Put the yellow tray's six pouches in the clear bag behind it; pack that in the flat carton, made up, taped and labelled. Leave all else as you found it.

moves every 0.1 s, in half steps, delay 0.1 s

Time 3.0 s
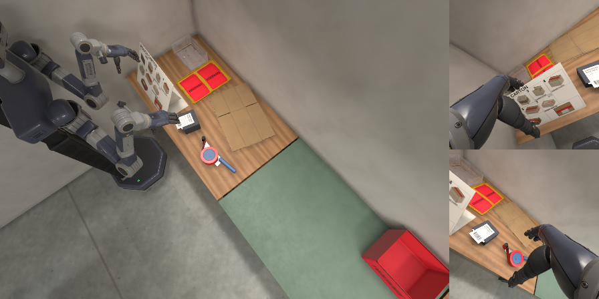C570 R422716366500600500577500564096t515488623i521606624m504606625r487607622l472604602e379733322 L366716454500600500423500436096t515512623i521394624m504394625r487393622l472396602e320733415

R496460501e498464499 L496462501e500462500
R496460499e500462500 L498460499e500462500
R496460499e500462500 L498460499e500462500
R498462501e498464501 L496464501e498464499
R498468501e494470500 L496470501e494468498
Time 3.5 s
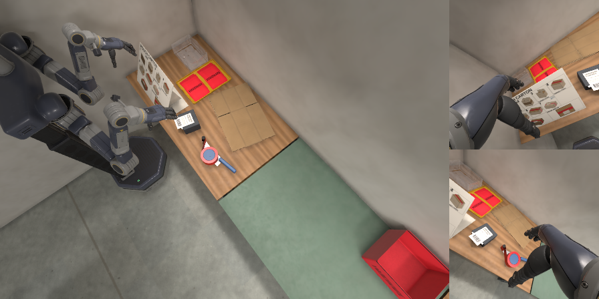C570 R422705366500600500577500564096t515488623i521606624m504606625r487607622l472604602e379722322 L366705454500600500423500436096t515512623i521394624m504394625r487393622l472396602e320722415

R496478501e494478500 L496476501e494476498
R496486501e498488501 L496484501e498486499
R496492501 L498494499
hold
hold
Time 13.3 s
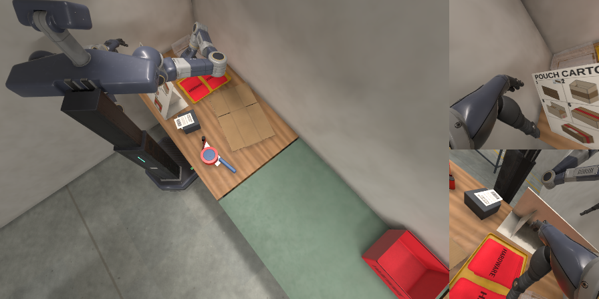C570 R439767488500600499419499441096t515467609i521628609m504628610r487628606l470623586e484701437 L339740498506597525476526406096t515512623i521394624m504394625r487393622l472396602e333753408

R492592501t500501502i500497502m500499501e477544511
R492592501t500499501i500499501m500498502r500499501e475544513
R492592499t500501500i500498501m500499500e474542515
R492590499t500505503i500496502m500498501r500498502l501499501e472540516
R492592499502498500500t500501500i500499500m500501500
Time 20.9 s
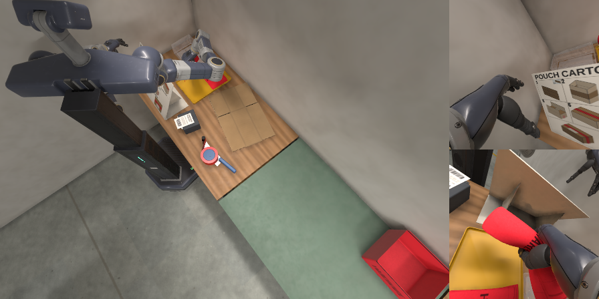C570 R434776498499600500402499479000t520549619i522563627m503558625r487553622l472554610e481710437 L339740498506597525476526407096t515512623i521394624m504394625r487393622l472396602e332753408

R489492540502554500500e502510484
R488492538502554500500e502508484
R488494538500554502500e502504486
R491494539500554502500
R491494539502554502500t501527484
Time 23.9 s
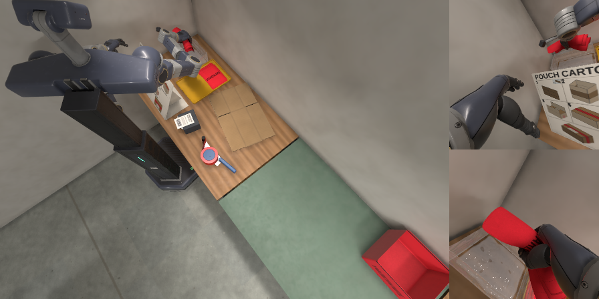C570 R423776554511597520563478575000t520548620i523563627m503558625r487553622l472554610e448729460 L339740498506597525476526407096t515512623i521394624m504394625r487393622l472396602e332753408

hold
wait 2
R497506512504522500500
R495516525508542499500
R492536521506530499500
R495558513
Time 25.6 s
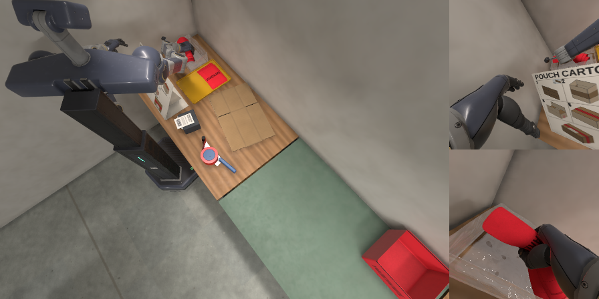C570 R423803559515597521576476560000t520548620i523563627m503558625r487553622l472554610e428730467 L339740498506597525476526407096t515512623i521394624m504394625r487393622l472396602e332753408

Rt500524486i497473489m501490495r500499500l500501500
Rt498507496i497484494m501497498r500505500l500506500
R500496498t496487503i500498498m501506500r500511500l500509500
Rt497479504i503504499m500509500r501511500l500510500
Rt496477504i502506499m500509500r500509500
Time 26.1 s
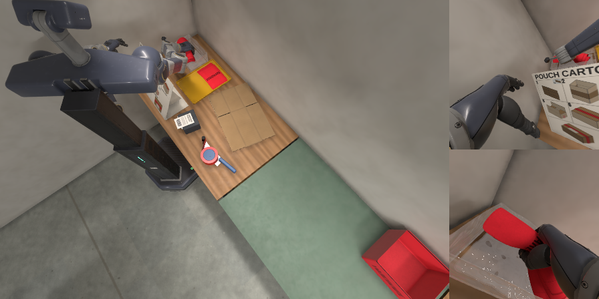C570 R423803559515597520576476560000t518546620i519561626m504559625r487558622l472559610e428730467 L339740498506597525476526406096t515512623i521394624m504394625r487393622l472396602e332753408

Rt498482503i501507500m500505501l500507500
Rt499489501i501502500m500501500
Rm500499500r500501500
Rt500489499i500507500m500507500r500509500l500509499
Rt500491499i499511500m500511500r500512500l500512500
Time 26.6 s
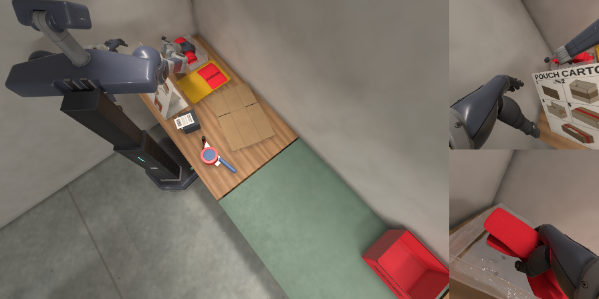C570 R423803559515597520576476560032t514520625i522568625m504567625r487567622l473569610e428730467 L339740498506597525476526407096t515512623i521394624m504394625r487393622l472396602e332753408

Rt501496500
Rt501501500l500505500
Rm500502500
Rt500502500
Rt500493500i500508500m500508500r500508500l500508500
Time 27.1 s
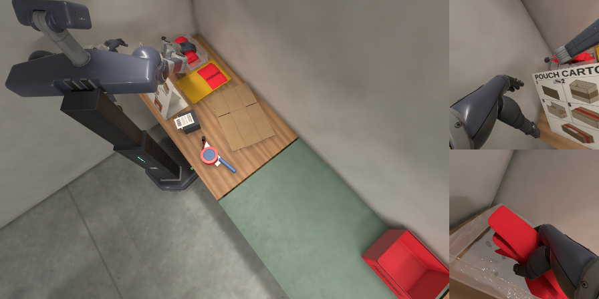C570 R423803559515597520576476560049t515514624i521578625m504578625r487579622l473580609e428730467 L339740498506597525476526407096t515512623i521394624m504394625r487393622l472396602e332753408

R500496496t500489500i500512500m500512500r500512500l500510499
hold
Rl500503499
Rl500501500
hold
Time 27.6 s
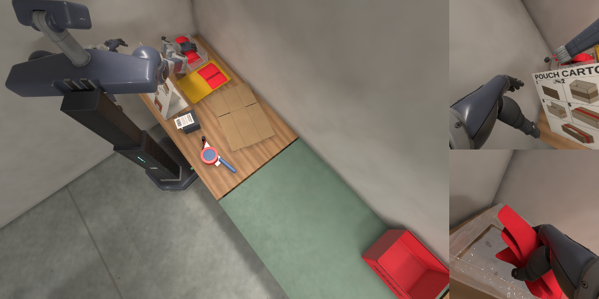C570 R423803559515597520576476560071t515504624i521590625m504590625r487590622l472590609e428730467 L339740498506597525476526407096t515512623i521394624m504394625r487393622l472396602e332753408

Rt500493500i500507500m500507500r500507500l500507497
Rt500488500i500511500m500512500r500512500l500510496
Rm500511500l500510495
Ri500505500
hold
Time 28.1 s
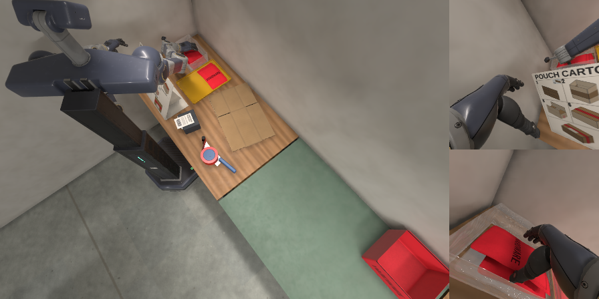C570 R423803559515597520576476560093t515492624i521601625m504600625r487601622l472600605e428730467 L339740498506597525476526407096t515512623i521394624m504394625r487393622l472396602e332753408

hold
Rt500493497i500507497m500508498r501508498l499507496
Rt500488495i500513494m500512496r501513495l499513492
R500496498t500489495i500513494m500511496
hold
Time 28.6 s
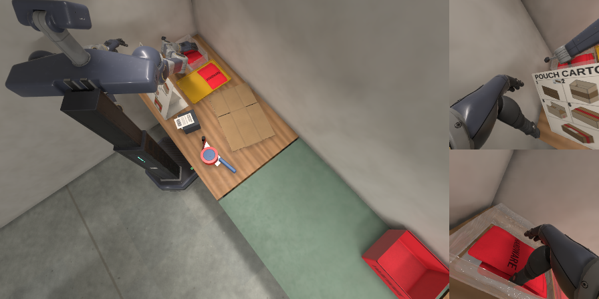C570 R423803559515597520576476560096t515486622i521606624m504609624r488609620l473603603e428730467 L339740498506597525476526407096t515512623i521394624m504394625r487393622l472396602e332753408

R500498498t500498498
hold
R498474498
R500428498
R503400496
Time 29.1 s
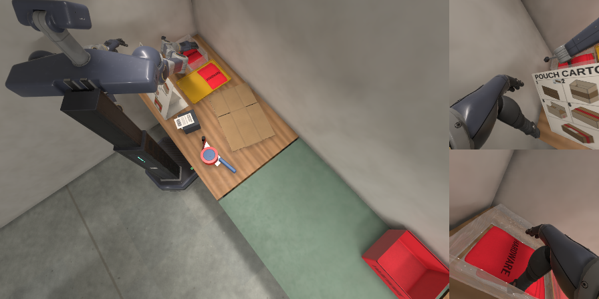C570 R423800559515597521576476560096t515480618i521612622m504615621r488615617l472612597e429730467 L339740498506597525476526406096t515512623i521394624m504394625r487393622l472396602e332753408

R507400491e546486498
R521422475498500502500t500499500i501506496m500501499l500501499e551492488
R543456453493500505500
R561482434491502505500t500498499i500503497r500501499l500502498
R571496425489502507500i500502497m500501499
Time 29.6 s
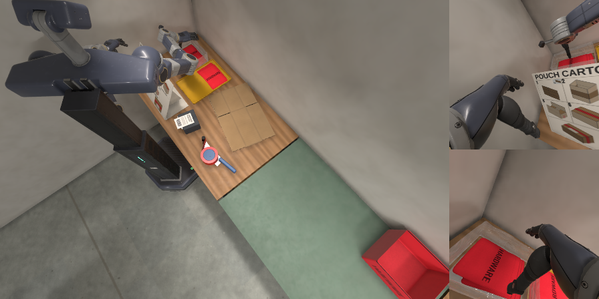C570 R428779554513597519577478560096t515479618i521614621m504615620r488615617l473611598e444729462 L339740498506597525476526407096t515512623i521394624m504394625r487393622l472396602e332753408

R575502420489500507500t500498499i500503497m500502499r500502498l499504497e557524425
R573504421489500507500e551522421
R571504421489502507500t499498499i500503498m500502499r500502499l499504497e539520421
R571504421489502507500t499499499e533518419
R571504423491500505500t500498498i500502498m500502498r500502499l500502498e527514420
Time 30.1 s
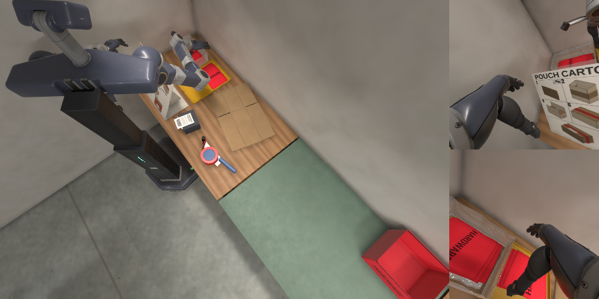C570 R448779532506599509579490561096t515477617i521617618m504617619r488617615l472614595e459736440 L339740498506597525476526407096t515512623i521394624m504394625r487393622l472396602e332753408

R569504425491502505500l500501499e519512425
R559510436491502505500t500497497i500503497m500503497r500503497l500503497e511508438
R541518455493500505500t500497498i500503498r500503498
R523526473t500495497i500505496m500505496r500505496l499504496
R508534487l499504496
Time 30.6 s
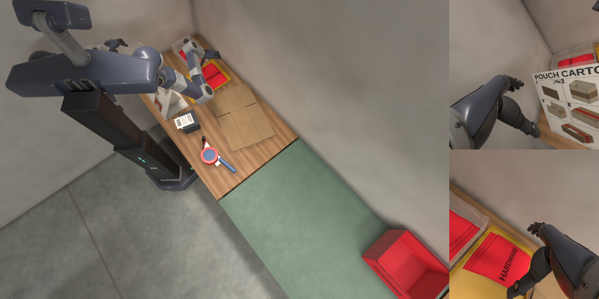C570 R465782514500600501579499561096t514474614i521620615m504621616r488621612l472616593e463740421 L339740497506597525476526407096t515512623i521394624m504394625r487393622l472396602e332753408

R502528496i500503498l499504496
R498512498
hold
hold
hold
hold
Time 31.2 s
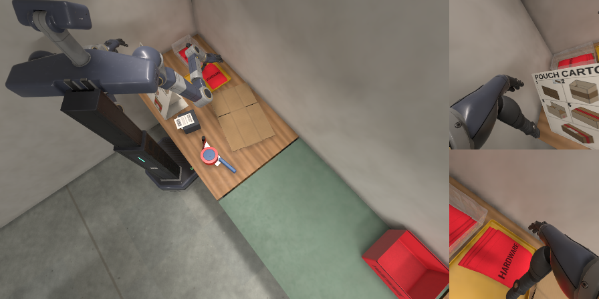C570 R466788512500600500579500561096t515469612i521624612m504624613r488625610l471620589e461741418 L339740498506597525476526407096t515512623i521394624m504394625r487393622l472396602e332753408

hold
R498496498
hold
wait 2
R500536500t500499500r500501500l500501499
R498576504t500499499i500501499m500501499r500501499e486508504
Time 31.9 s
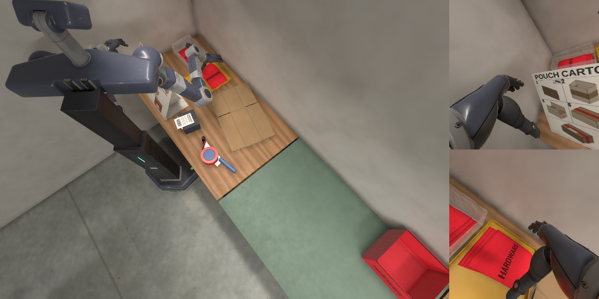C570 R466789513500600501579499561096t515469612i521624612m504624613r488625610l471620589e461741418 L339740498506597525476526407096t515512623i521394624m504394625r487393622l472396602e332753408

R497590504e485510508
R498584502i499500500m500501500e483510510
R498566500i500499500e485508510
R498544498t500500501m500500501e491506507
R498528498
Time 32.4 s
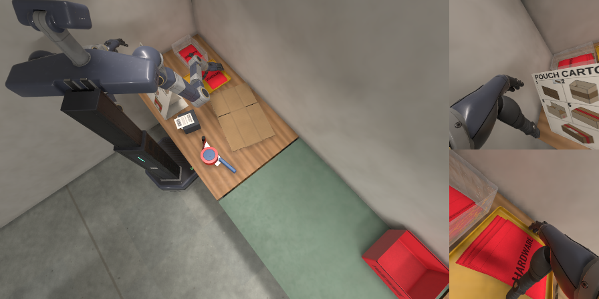C570 R466811514500600500579500561096t515468611i521624612m504626613r488625609l471621588e457744420 L339740498506597525476526406096t515512623i521394624m504394625r487393622l472396602e332753408

R498520498i500501500
R498514498
R498510498
hold
Rt500501500m501499500
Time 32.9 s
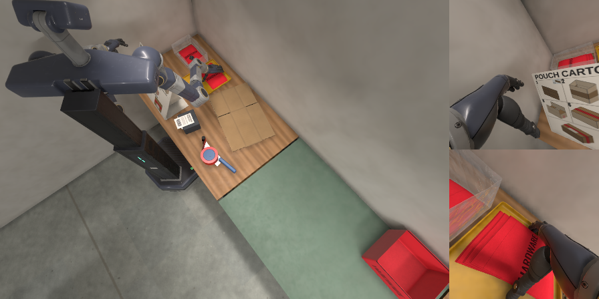C570 R466815514501600501579499561096t515468612i521625611m504626613r488625609l471621588e456744421 L339740498506597525476526407096t515512623i521394624m504394625r487393622l472396602e333753408

R500504498t500502501r500498502l500498502
Rt500506503i500497502m500497501
R498500496t501512507i500493504m500495503
Rt501519510i500490505m500493503r500495504l501497503
R500502498t501522510i500490504m500493503l501497503
R500502498t502528511i499488505m500492503l501497503
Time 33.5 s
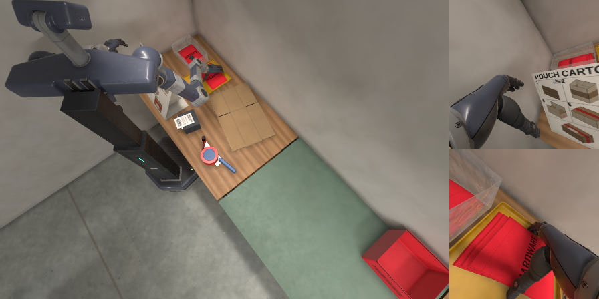C570 R466815514500600501579499561096t515472614i521620615m504623614r488623611l471619591e456745421 L339740498506597525476526407096t515512623i521394624m504394625r487393622l472396602e333753408

R502502498t502531510i499488505m500492503
R502502498t502533508i500488504m500493502r500499501l500499501
R504502498t502532506i500488503m500494502r500498502l500498502
R504502498t503531504i500489503m500494502r500496502l500497503
R506504497t503529503i500492503m500495503r500496503l500496503
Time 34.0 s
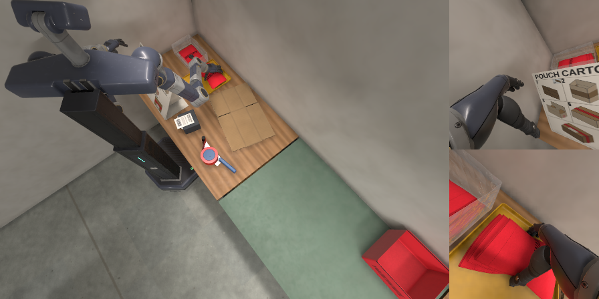C570 R465813514499600500579501561096t514492622i521604620m504612617r488619615l472615594e456744421 L338740497506597525476526407096t515512623i521394624m504394625r487393622l472396602e333753408

R506504497t502529502i500485506m500487507r500492504l500493505
R506504497t502531499i500486505m500488506r500488505l500490507
R504504498t501530499i500487504m500488505r500489504l500491506
R504504498t501528499i500487503m500489502r500489502l500491506
Rt501522495i500484500m500483499r500489501l500492504
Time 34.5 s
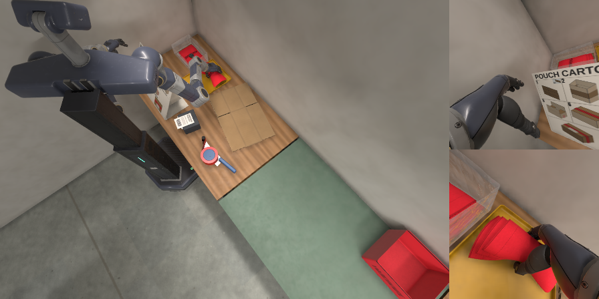C570 R466811514499600500579501561053t516524625i521588627m504597625r488606621l472604602e457744421 L339740497506597525476526407096t515512623i521394624m504394625r487393622l472396602e333753408

Rt502516493i500481497m500485499r500485500l501488505
R495506495t503521485i500471491m500476496r500481500l500484504
R495504495t502519488i500471491m500474497r500477500l500480502
Rt500506496i500484495m500482498r500475500l499477500
Rt499494504i499492498m500494500
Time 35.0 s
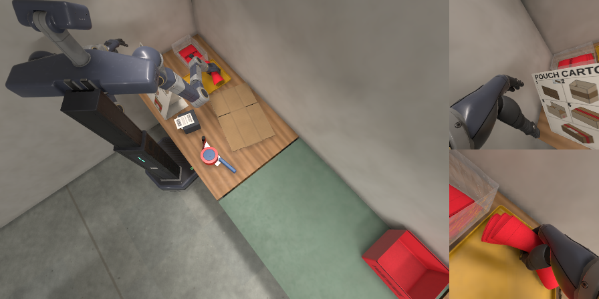C570 R466811514501600501579499561000t518552615i521564624m504568623r488581622l473582610e456744420 L339740498506597525476526407096t515512623i521394624m504394625r487393622l472396602e333753408

Rt498489506i499495499m500499501r500489500l500490499
Rt500502500i499488497m501496499
Rt503520489i500482493m501491497r500497500l500496500
Rt503523487i500482493r500497500l500497500
Rt503523487m500492497r500497500l500496500
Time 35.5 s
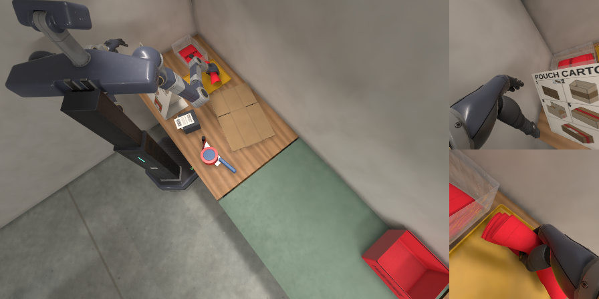C570 R466812514500600501579500561000t517545619i521560623m504561623r488562622l472564609e456744420 L339740498506597525476526407096t515512623i521394624m504394625r487393622l472396602e333753408

Rt503523487i498482493r500497500
Rt502524486i498481492m500491497r500497500l500497500
Ri498480492m500491497
R500492498t503524486l500498500
R500472498t503525486i499479492m500491497r500498500
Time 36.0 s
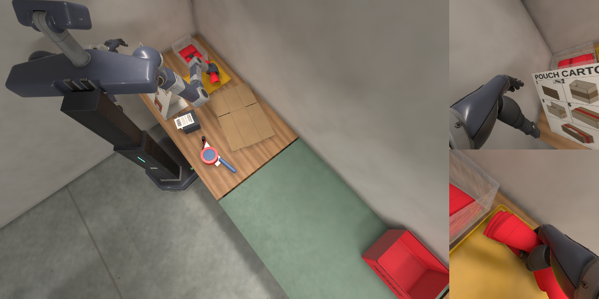C570 R466812514500600501579499561000t517546619i521561624m504559624r488558622l472560609e456744420 L339740498506597525476526407096t515512623i521394624m504394625r487393622l472396602e333753408

R500448498i501478492m501490497l500498500e514490498
R500430498t504526485m501490496e520486500
R498418498i500477491m501489496r500498499l500498500e520486502
R498414498t501528484i496477490m500489495r500497499l500498500e519486506
R498414498m500489495l500498500e521484509
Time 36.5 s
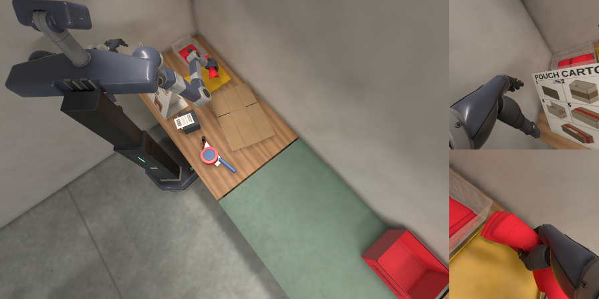C570 R466797514500600501579499561000t520546620i526560625m505559625r488557622l472558609e460742419 L339740498506597525476526407096t515512623i521394624m504394625r487393622l472396602e332753408

R498414498m500489495r500497500l500498500e522482513
R498424498e520482516
R500458498t499529483i492477490
R498488498m500489495
Rl500499500
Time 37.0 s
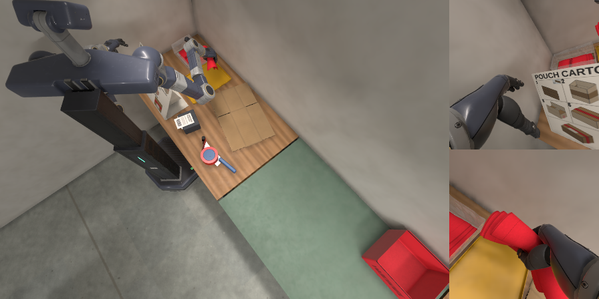C570 R466778514500600501579499561000t522545620i529560626m504558625r487555623l472556610e465738421 L339740498506597525476526406096t515512623i521394624m504394625r487393622l472396602e333753408

Rt498532481i488479491m501488494r500497499l500498500
Rm501487494r500497499
hold
Rt504528483i489482492l500498500
Rr500499500
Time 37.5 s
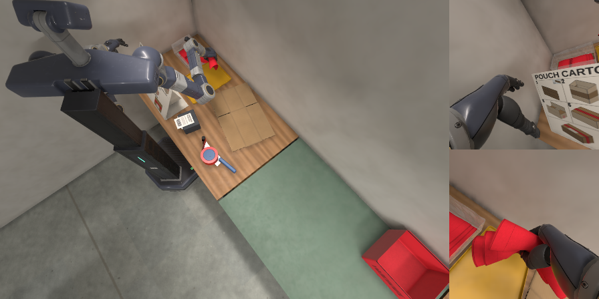C570 R466778514500600500579500561000t515549619i530555624m503557625r487552622l472555610e465738421 L339740498506597525476526407096t515512623i521394624m504394625r487393622l472396602e333753408

Ri490481492
Ri491480491m502487494r500499500
Ri493477489
Rt508526484i498472487m503486494r500499500l500499499
hold
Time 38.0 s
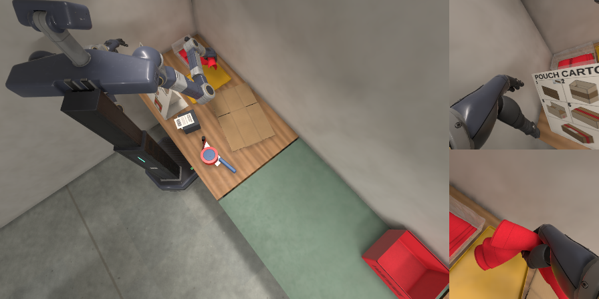C570 R466778514500600500579500561000t512551619i520561627m502558625r487551622l472553610e465738421 L339740498506597525476526407096t515512623i521394624m504394625r487393622l472396602e333753408

hold
Rm502486493
hold
R489496507
R460492537505500495500m501485493
R433488563509500493500
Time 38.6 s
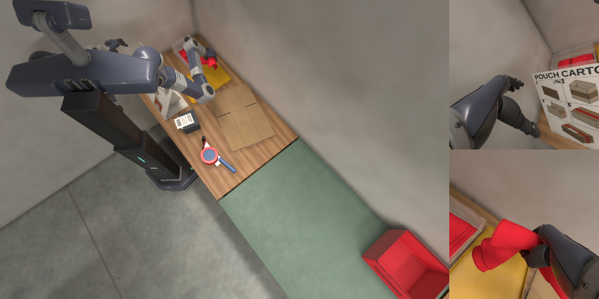C570 R465778514500600501579500561000t514551619i524560627m504558626r487550622l472552609e465738422 L339740498506597525476526407096t515512623i521394624m504394625r487393622l472396602e333753408

R420486574509500493500
R420484574511500493500r500499500l500499500e476480587
R422484572511498493500e472476584
R424484570511498493500e462476583
R422486570511500493500e454474582
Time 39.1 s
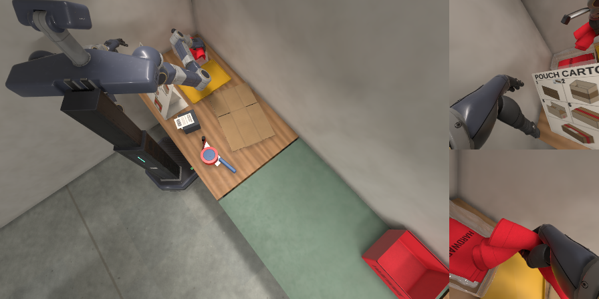C570 R446774535507599509579489561000t513551619i524559626m503557626r487549622l472552609e459734444 L339740498506597525476526406096t515512623i521394624m504394625r487393622l472396602e332753408

R424488570511500493500e447472577
R430494567511498493500
R439506558511498493500
R456524540507500495500
R475540523504500498500
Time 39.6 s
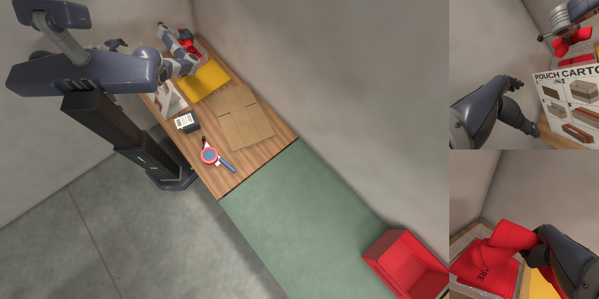C570 R426773554514597519577477559000t513551619i524559626m503557626r487549622l472551609e444727464 L339740498506597525476526407096t515512623i521394624m504394625r487393622l472396602e332753408

R489554511
R497564504
R502570502
R502572500e472506503
R502572498e468502506
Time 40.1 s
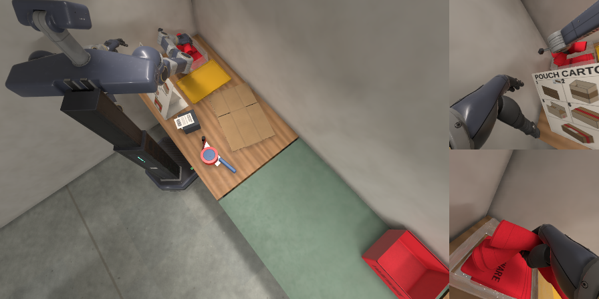C570 R423789559515597520577476559000t513551619i524559626m503557626r487549622l472551609e435729466 L339740498506597525476526407096t515512623i521394624m504394625r487393622l472396602e332753408

R502562498e466502506
R500534498
hold
hold
hold
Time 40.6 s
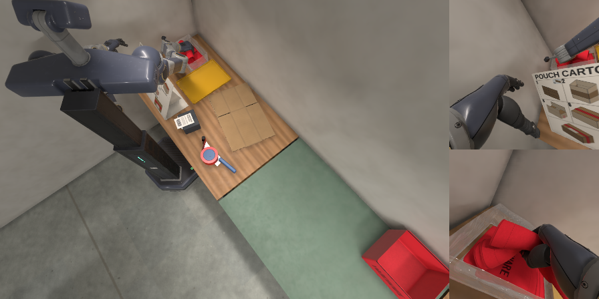C570 R423802559515597520577476559000t513551619i524559626m503557626r487549622l472551609e429729467 L339740498506597525476526406096t515512623i521394624m504394625r487393622l472396602e332753408

Rt507525484i495474488m502487493r500501500
Rt505512494i496484493m502493496r500506500l499505501
Rt502490502i497498497m501503498r500514501l500509501
Rt502477505i497506499m501509499r500517501l500513500
Rt502474505i498507499m501509499r500511500l501512500
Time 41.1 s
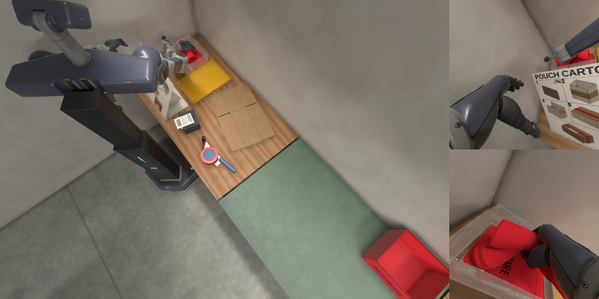C570 R423802559515597520577476559000t513547620i522560625m503559625r487558622l471558610e429729467 L339740498506597525476526407096t515512623i521394624m504394625r487393622l472396602e332753408

Rt501478504i499509501r500506499
Rt500491501i500503500l501505500
Rt499500500r500501500
Rt500499500i500504500m500505501r500506500l500507500
Rt500492500i500511500m500511501r500512500l500512500
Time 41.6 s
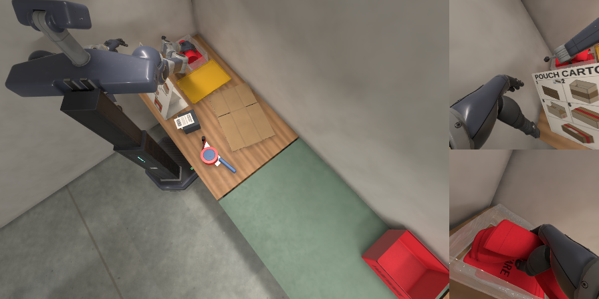C570 R423802559515597520577476559028t515524625i521567625m504567625r487567622l473569609e429729467 L339740498506597525476526407096t515512623i521394624m504394625r487393622l472396602e332753408

hold
Rm500507500
hold
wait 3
Rt500495500i500504500m500504500r500504500l500505500
Rt500488500i500512500m500512500r500512500l500510499
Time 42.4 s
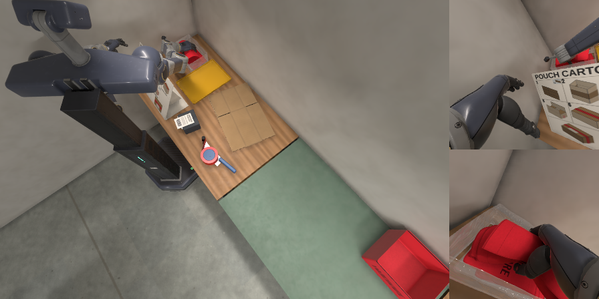C570 R423802559515597520577476559048t515515625i521579625m504579626r487579621l473580610e429729467 L339740498506597525476526407096t515512623i521394624m504394625r487393622l472396602e332753408

R500496498
hold
hold
Rl500501500
Rt500494500i500506500m500506500r500506500l500506498
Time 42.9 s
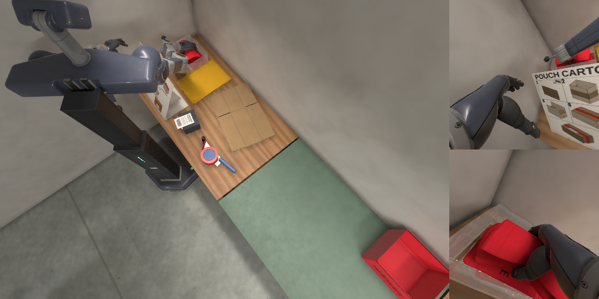C570 R423802559515597520577476559071t515504625i521590625m504590626r487591622l473590609e429729467 L339740498506597525476526407096t515512623i521394624m504394625r487393622l472396602e332753408

Rt500488500i500509501m500512500r500510500l500511495
Rr500510500
Ri500506499r500507500
hold
hold
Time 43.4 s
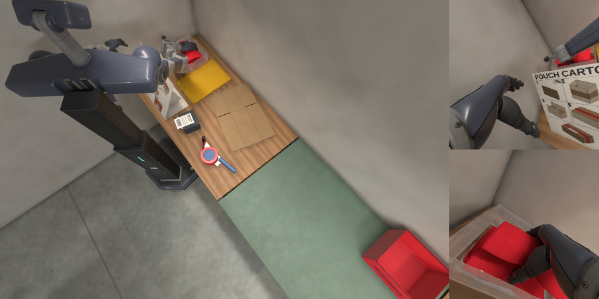C570 R423802559515597520577476559094t515492624i521600626m504602626r487602622l473599605e429729467 L339740498506597525476526407096t515512623i521394624m504394625r487393622l472396602e332753408

Rt500495498i500509497m500506499r500506499l499507496
Rt500487494i500515493m500512495r500512495l499511493
Ri500513494
Rt500493496i500509495
hold
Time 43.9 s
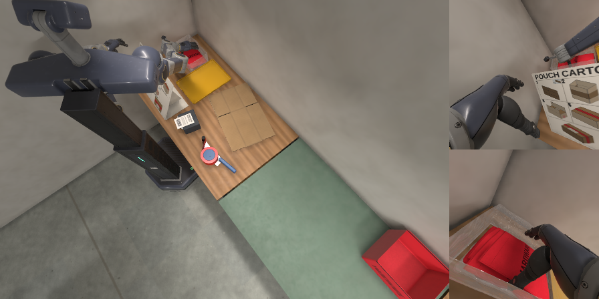C570 R423802559515597520577476559096t515481620i521608623m504612622r487613618l473607600e429729467 L339740498506597525476526407096t515512623i521394624m504394625r487393622l472396602e332753408

Ri500505497l499504497
R500484498i500504497
R500442498i500504497
R500404496i500504497
R500390496i500504497
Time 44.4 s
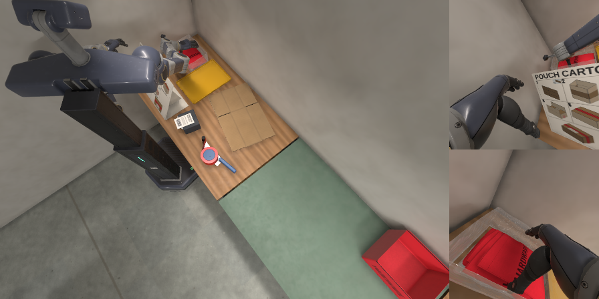C570 R423796559515597520577476559096t515480619i521610622m504614621r487615617l472610598e432729467 L339740498506597525476526406096t515512623i521394624m504394625r487393622l472396602e332753408

R497396494500496500500t500501501i500503498m500500501r500499501l500501499e537480504
R490414485498486500500i501503498e542486497
R483432476496474498500t500502501i501502498m500498501r500498502l499500500e544496485
R478448468494464499500i501502498m500498501l499501499e545502474
R476458465494456499500i500502499m500497502r500497501l499501499e546504468
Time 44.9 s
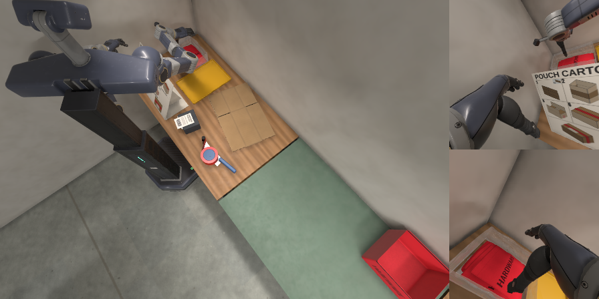C570 R421771556513597521570476567096t515481619i521609623m504614622r487614618l472609599e444727464 L339740498506597525476526406096t515512623i521394624m504394625r487393622l472396602e333753408

R473462463494454499500t500502501m500498501e546502468
R473464461494454499500i500501499m500499500r500497501l500499500e543498471 L500496498
R473464461494454499500t500504501i500498500m500499500e541494473 L498482502
R471464461494454501500t500503502i501500500m500497502r500498502l500499501e540490477 L498468504
R473462463494454501500t500504502i500499500m500498501e536484482 L499462506
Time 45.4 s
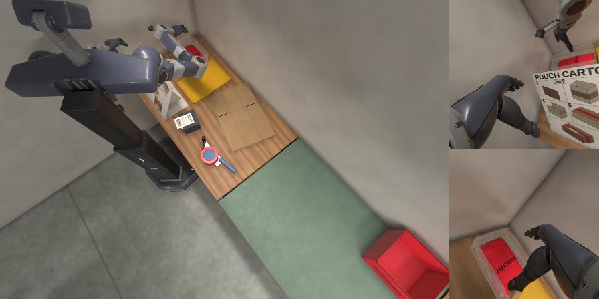C570 R414760546506598519534480592096t515484621i521605624m504611623r487610619l473605602e457727455 L339739498506597525476526406096t515512623i521394624m504394625r487393622l472396602e336752410

R473462463494454499500t500498499i500503499m500499500r500500501l499500500e532480484 L497462506
R471462461494454499500t500502501i500502499m500499500r500498501e531476488 L497462504
R474468467494460499500t500509502i500498500m500497501 L496466502
R486482482496478500500t500502502i500503499
Rt500504501i500501500m500499501r500499500 L498496498
